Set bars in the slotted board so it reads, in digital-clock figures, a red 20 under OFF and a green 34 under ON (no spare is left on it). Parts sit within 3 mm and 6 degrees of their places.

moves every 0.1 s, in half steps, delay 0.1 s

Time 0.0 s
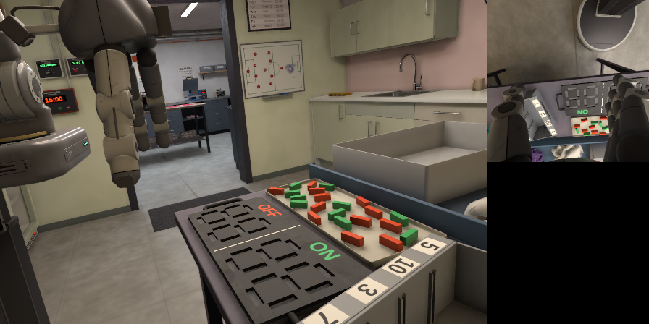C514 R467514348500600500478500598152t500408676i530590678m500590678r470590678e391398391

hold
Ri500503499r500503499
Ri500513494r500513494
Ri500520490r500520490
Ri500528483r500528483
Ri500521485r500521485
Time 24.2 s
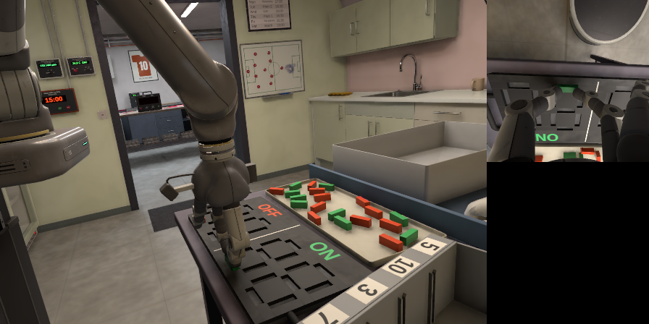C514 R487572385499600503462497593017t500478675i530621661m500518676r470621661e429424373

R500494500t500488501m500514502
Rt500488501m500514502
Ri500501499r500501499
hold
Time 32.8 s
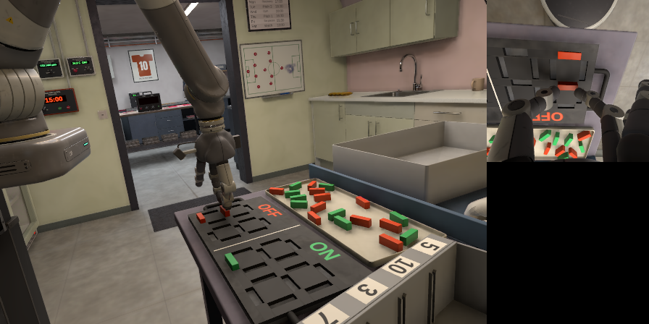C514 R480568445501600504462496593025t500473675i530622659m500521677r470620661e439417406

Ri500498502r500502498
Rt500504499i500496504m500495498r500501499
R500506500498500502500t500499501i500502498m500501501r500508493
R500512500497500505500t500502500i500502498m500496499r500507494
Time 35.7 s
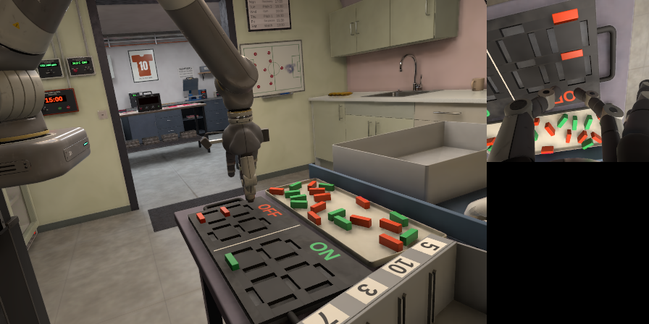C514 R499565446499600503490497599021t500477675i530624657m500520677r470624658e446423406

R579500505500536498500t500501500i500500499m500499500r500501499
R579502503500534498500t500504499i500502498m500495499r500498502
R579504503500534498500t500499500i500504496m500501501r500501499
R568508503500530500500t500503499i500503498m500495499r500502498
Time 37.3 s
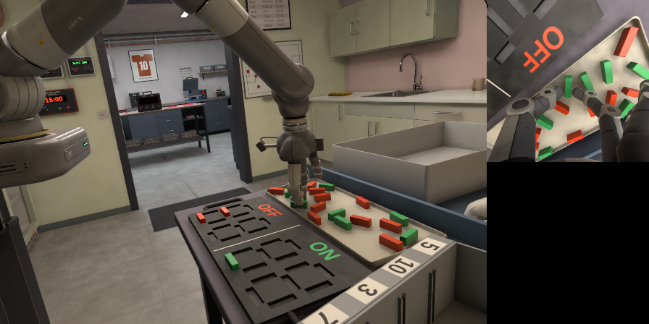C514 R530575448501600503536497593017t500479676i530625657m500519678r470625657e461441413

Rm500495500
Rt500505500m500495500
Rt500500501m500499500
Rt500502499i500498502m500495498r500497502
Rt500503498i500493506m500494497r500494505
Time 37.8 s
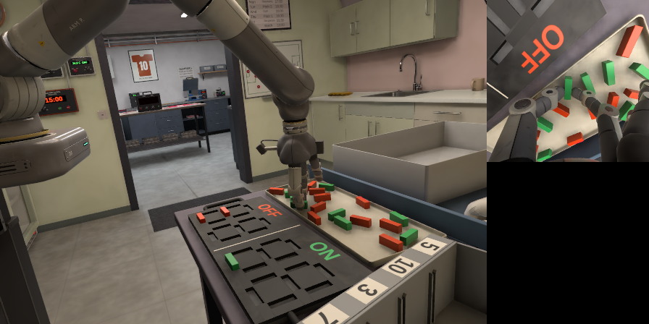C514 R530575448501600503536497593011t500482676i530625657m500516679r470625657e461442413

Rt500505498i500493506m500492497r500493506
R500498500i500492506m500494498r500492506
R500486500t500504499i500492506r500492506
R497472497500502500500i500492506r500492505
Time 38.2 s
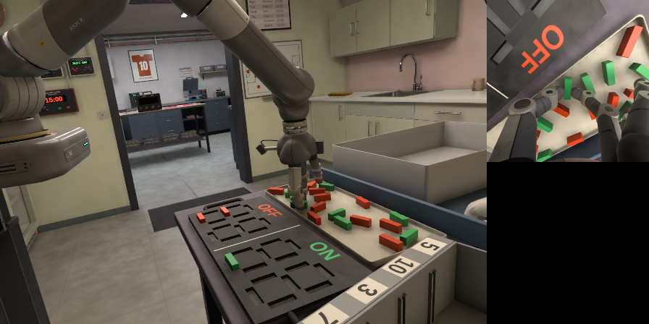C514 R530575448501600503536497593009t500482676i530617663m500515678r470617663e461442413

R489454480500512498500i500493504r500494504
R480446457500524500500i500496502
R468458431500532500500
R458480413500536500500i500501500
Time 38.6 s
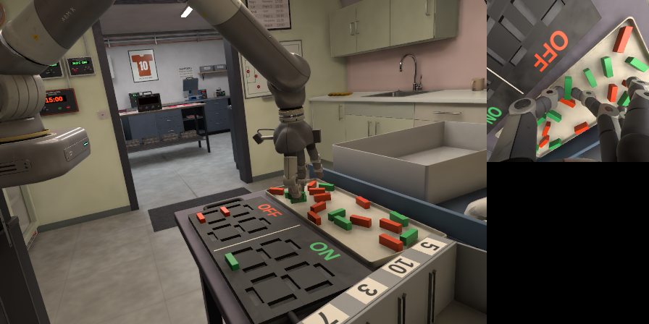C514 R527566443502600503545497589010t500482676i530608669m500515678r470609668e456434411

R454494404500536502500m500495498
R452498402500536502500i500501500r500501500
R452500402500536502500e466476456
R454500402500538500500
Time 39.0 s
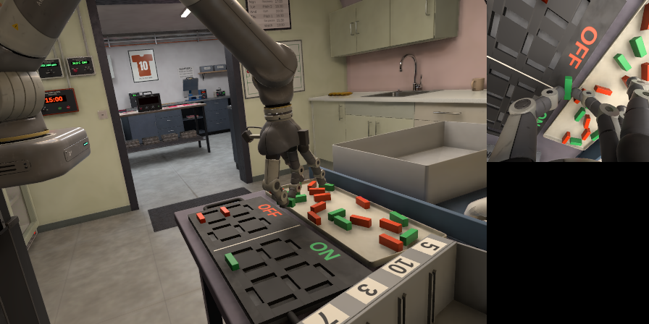C514 R518564422503600503568496573010t500482676i530610669m500515678r470609669e447425403

R454500404500538500500
R455502406500536502500t500503499r500501499
R459510415498532502500
R466518428498528500500
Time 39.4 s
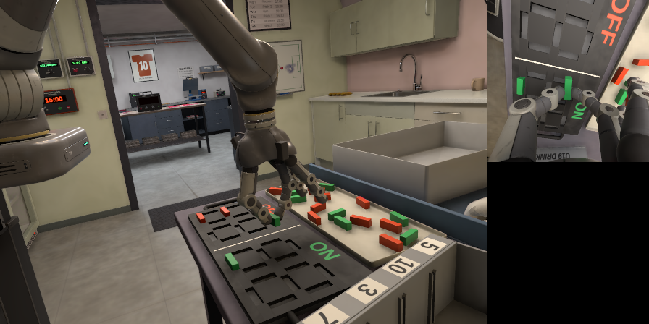C514 R507564401503600502586496551010t500482676i530610668m500515678r470610668e440421395

R480524455500518500500
R492522481500508500500
R497516495
hold
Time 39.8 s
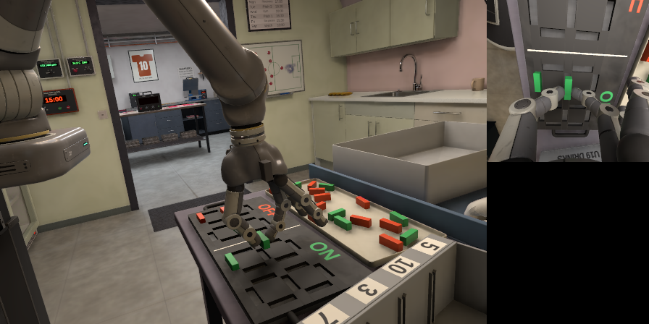C514 R502568390504600502593496538010t500482676i530610668m500515678r470611668e439422391

R500502500
hold
hold
R500500502
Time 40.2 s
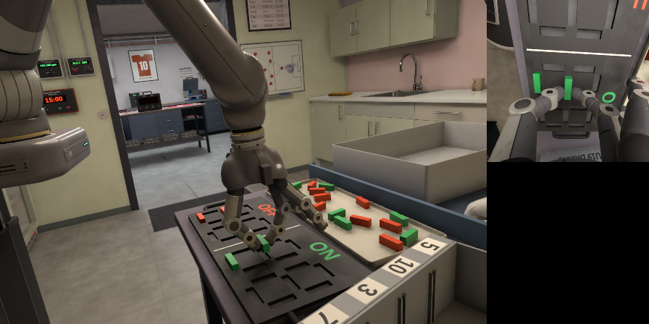C514 R502570390503600501593496538010t500482676i530610668m500515678r470611668e439422391

hold
hold
hold
R500508500500500502500
R500516502
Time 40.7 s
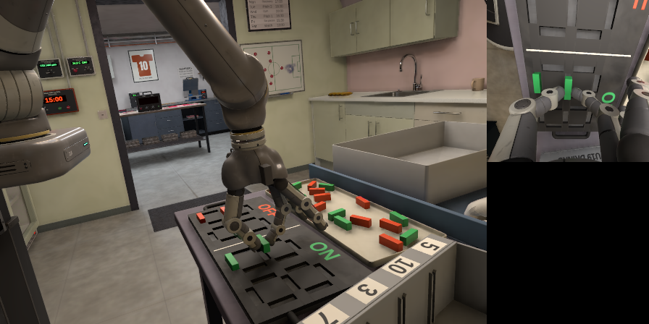C514 R502570390503600501593496538010t500482676i530610668m500515678r470611668e439422391

R502516502
R502512502m500496499
R500508500t500501500m500499500
R500506500t500499500m500501500
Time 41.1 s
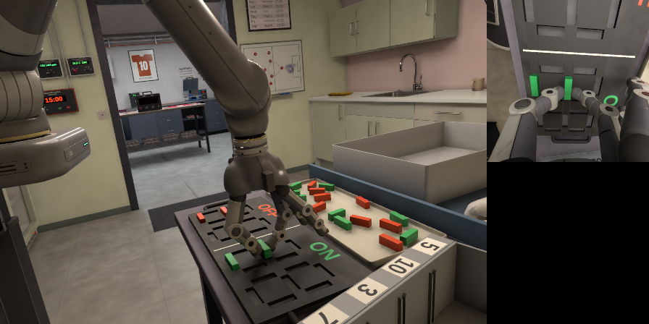C514 R502573390502600501593497538010t500482676i530610668m500515678r470611668e442425391

R500502500t500498500m500502500
R498496502t500496500m500503500
R497480507
R498468511500500498500t500498500i500503498m500502500r500502498
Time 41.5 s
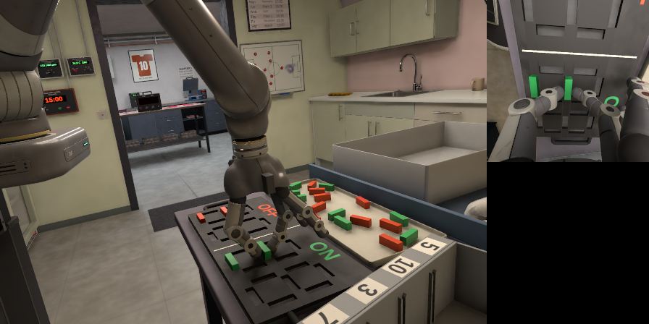C514 R502573390502600501593497538014t500480676i530610668m500517678r470611668e442425391

R499476506i500508494r500508494
R498492502i500511492r500510492
Ri500510492r500509493
Ri500507494r500506495
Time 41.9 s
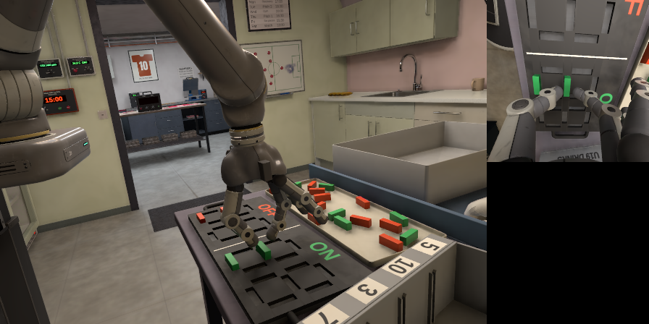C514 R502568392503600501593496538018t500478676i530617663m500519678r470617663e439421392

R500500500500508500500t500499500m500502500r500504497
R500500500502544502500i500505496r500503498
R500500500502582502500
R500500500502598502500t500499500i500503497
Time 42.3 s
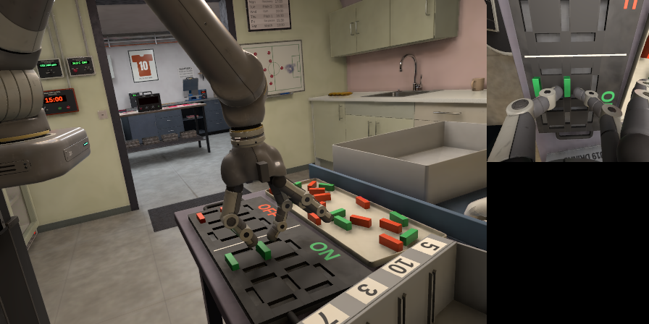C514 R502569392503600502597497524019t500478676i530622660m500520679r470624657e440421393

R500498502502602502500
R500498500502602502500
R500500500502600502500e506498529
R500500500502600502500
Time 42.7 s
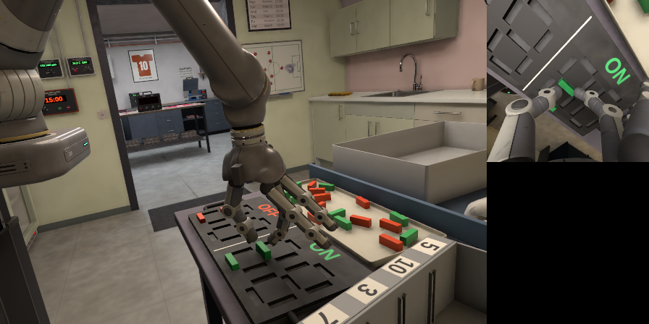C514 R502569392503600501586498448021t500477676i530625657m500521679r470625657e442420402

R500502498502594500500
R500508500496556501500
R498516502491518504500
R498518502
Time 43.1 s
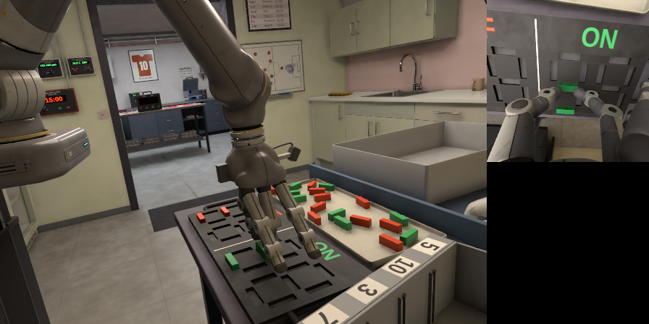C514 R502569392503600500538499408021t500477676i530625657m500521679r470625657e444421409

R498516500
R498516498
R498516500
R498516500
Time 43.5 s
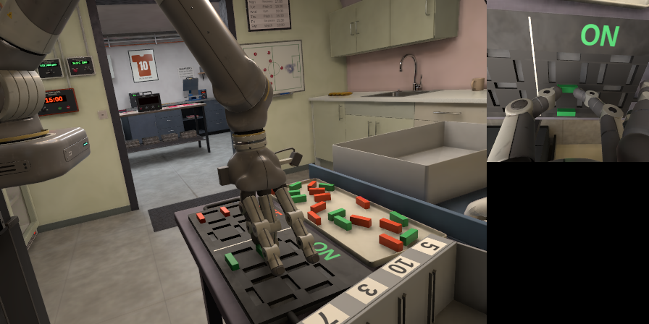C514 R502571392502600497537496407020t500477676i530625657m500520677r470625657e446422412

Rt500495500m500506501
R498506500t500487500m500515502
R498494500t500485500m500518502
Rm500519502
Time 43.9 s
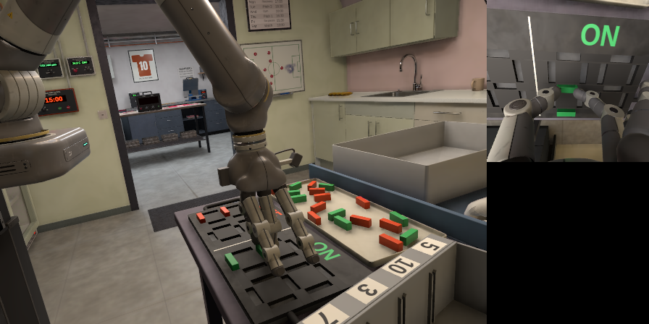C514 R502572392502600497537496407026t500473676i530625657m500522676r470625657e446422412

R498496498t500497500m500505500
Rt500501500m500498500
Rm500495500
R500498502
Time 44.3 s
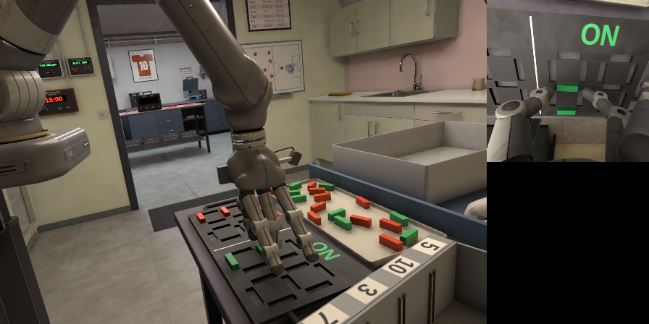C514 R502571392501600497537497407050t500463676i530625657m500536678r470625657e445422412

R502486502t500501500
R508476507t500499500m500501500
R527476529500502500500t500499500
R551482554500506500500
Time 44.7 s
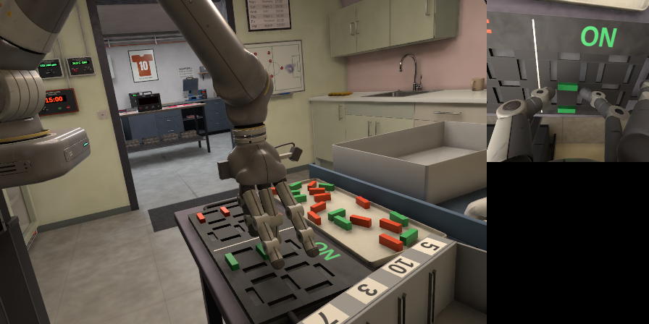C514 R502568392501600497537497407046t500464676i530625657m500533678r470625657e444420412

R567492571498508500500
R573498580498508500500
R573500582500508500500
R575500580500508500500
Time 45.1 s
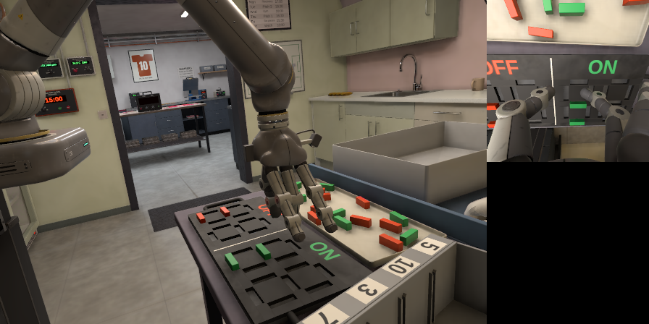C514 R516565407501600496532496405047t500464676i530625657m500534678r470625657e449424422

R569506573500506500500
R559512563500504498500
R538516541502504498500
R518518518
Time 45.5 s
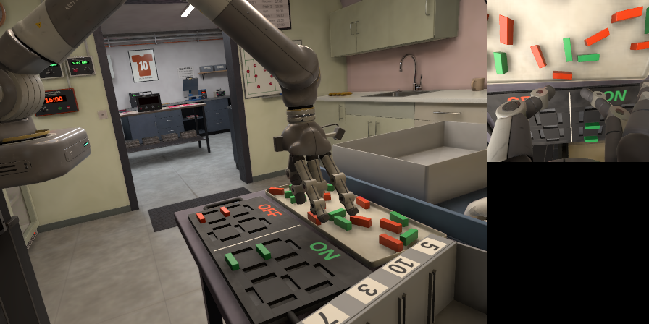C514 R531567423500600496527496404047t500464676i530625657m500534678r470625657e456434432

R505514505
R500508502
hold
R500500498
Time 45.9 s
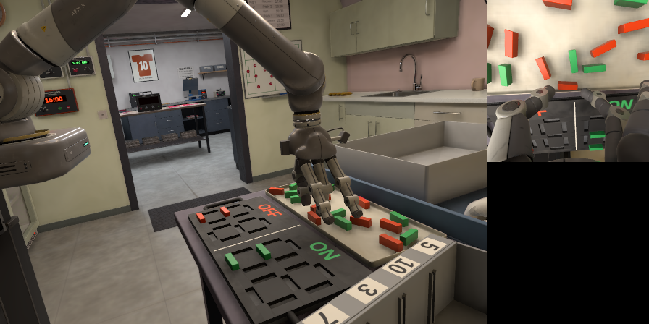C514 R533570426501600497526497404048t500464676i530625657m500534678r470625657e458437433

hold
hold
R500518500
R502534498
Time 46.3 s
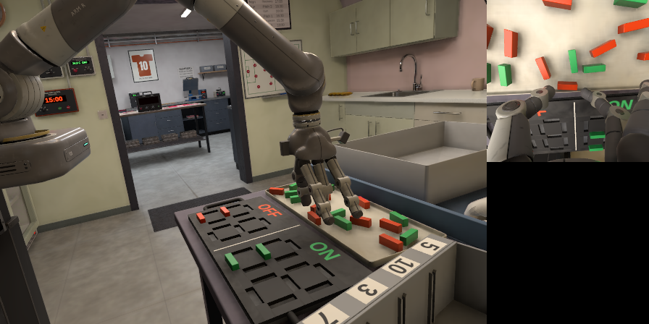C514 R533570426501600497526497404048t500464676i530625657m500534678r470625657e458437433

R502530498
R500514500t500505500m500495500
Rm500494500
Rt500505500
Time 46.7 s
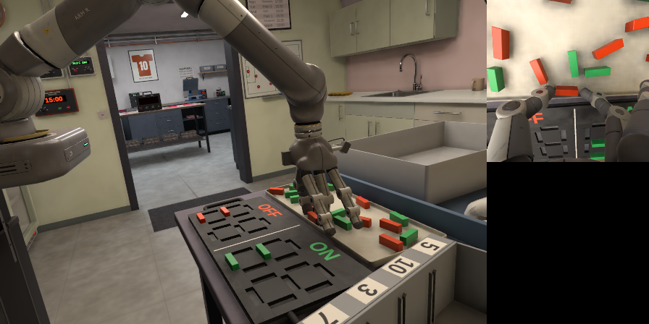C514 R534575425501600497526497404046t500464676i530625657m500533678r470625657e460440433

R500498500t500501499m500498499
Rt500504499i500496503m500494498r500498502
Ri500493506m500493498r500494505
Ri500492506r500493506
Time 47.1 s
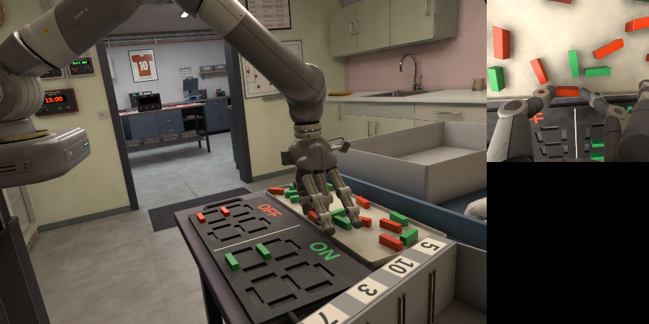C514 R533575425501600497526497404040t500467676i530622659m500530678r470624658e460440433

R500498500i500492506r500493505
R500488500i500492506r500494505
R498476500m500495499r500494504
R484458510500498500500i500494504r500495503
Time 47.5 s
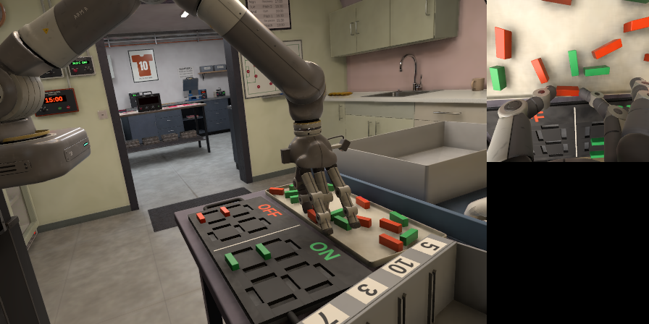C514 R534573425501600497526497404040t500467676i530613666m500530678r470616665e459439433

R468448521500496500500t500503499r500499501
R445456539498494500500i500498501r500497502
R425476551498494500500r500498501
R418492555500494500500i500501500r500501499e457452520
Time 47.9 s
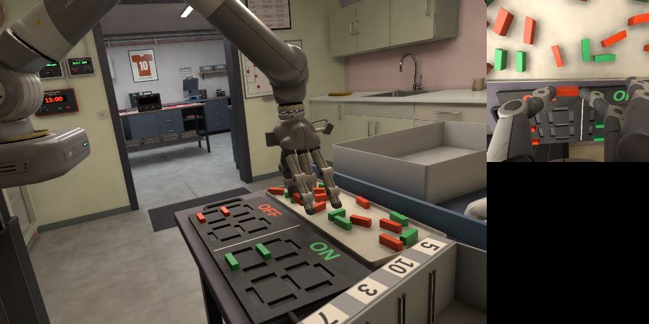C514 R524564432501600497530496405040t500467676i530608669m500530678r470611668e452430435

R416498555500492502500r500500499e459460517
R414502556500492502500e460466523
R418504557500494502500
R429510550500494502500
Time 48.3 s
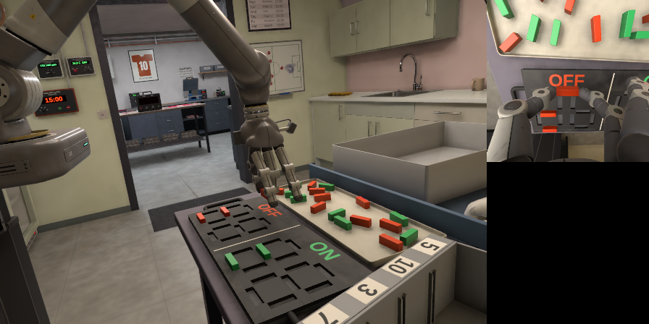C514 R505564444502600497535496406040t500467676i530610669m500530678r470610668e442420440

R445520537
R467524519500498500500i500501499
R488520509500498500500
R497512503
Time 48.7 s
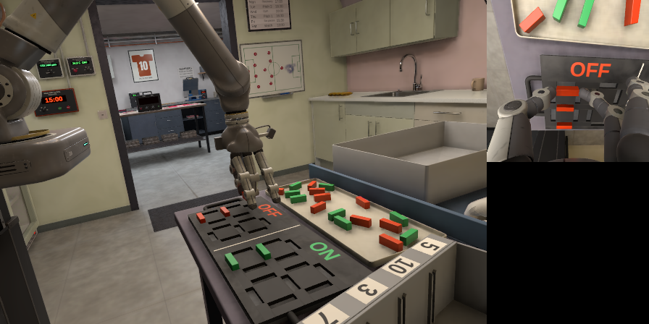C514 R495568451502600497537496407040t500467676i530610669m500530678r470610668e438417445

R500506500
hold
R500500500
R500500500
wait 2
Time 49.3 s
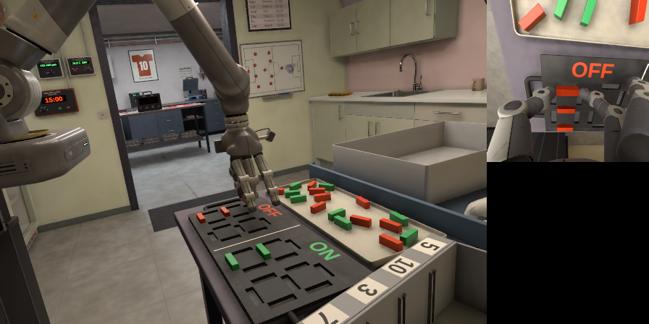C514 R495569452501600497538496407040t500467676i530610668m500530678r470610668e439418446

R500508500
R500518500500502500500
R502518500
R502512500t500502499m500496499
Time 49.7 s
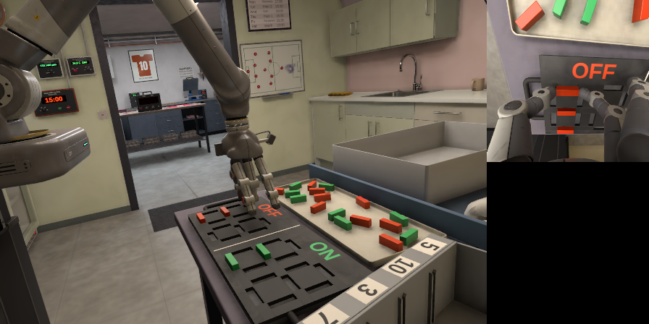C514 R495572452501600497537496407040t500467676i530611668m500530678r470610668e440420446

R500508500t500501500m500499500
R498506500t500499500m500501500
Rt500498500m500502500
R500498498t500496500m500503500
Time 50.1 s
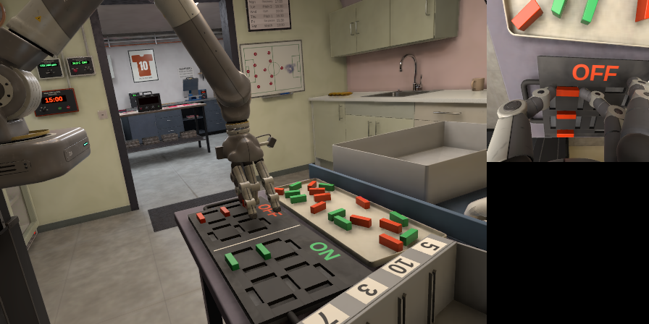C514 R495573452501600497537496407042t500466676i530611668m500532678r470610668e442421446

R500494498
R500486500t500504500i500514489m500495500r500515489
R500478500t500511500m500488500
R500474500500498500500t500511500m500488500
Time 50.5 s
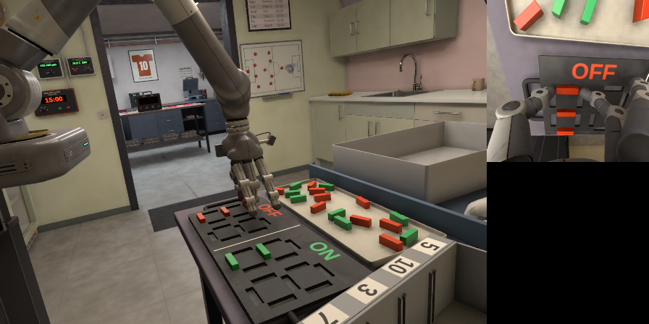C514 R495571452501600497537497407042t500466676i530617663m500531678r470618662e441420446

R498484500t500506500m500494500
R500494500t500505500m500497500
Rt500501500m500497499r500500501
Rt500502499i500495504m500494498r500495504
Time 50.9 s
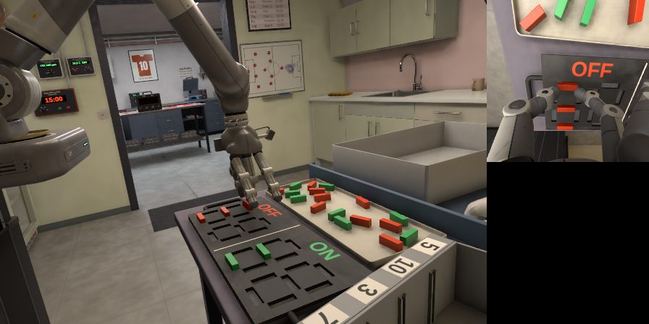C514 R495568452501600497537497407024t500475676i530624657m500522678r470625657e439418446

Rt500501500i500501500m500498499r500499500
R500506500t500503499i500499501m500495498r500499501
R500510500t500506498i500494505m500491497r500500499
R500512500t500499500i500501499m500501500r500506495
